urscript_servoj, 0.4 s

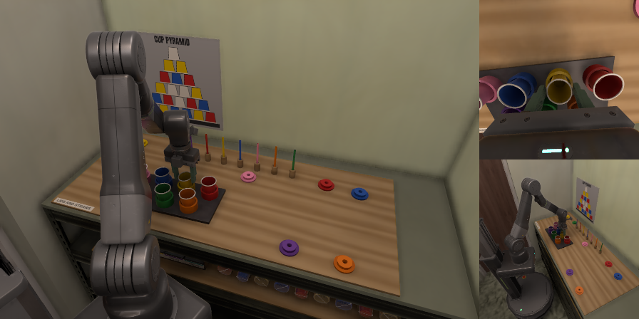R joints -38 42 93 0 46 21, 471 240 80, 0 0 -100, 29 -96 0, 55. Torso joints 475. Base. Camera -145 -439 826, 65 47 -60, 58 -82 -1
servoj([-0.6649, 0.7248, 1.6182, 0.0010, 0.7974, 0.3698])
rq_move(127)
set_torso([0.475])
set_base([0.000, 0.000, 0.0000])

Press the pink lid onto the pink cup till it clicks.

servoj([-0.6644, 0.7135, 1.6152, 0.0010, 0.8110, 0.3693])
rq_move(88)
